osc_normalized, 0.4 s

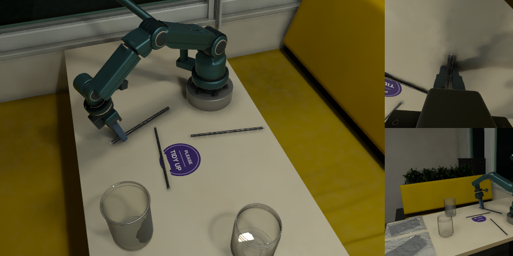R 283 -144 14, -25 8 -97, -32 -95 0, 11. Camera 795 354 789, -60 -31 -74, -46 89 0

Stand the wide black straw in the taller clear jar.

[0.023, 0.019, 0.126, 0.032, -0.061, 0.085, 0.80]
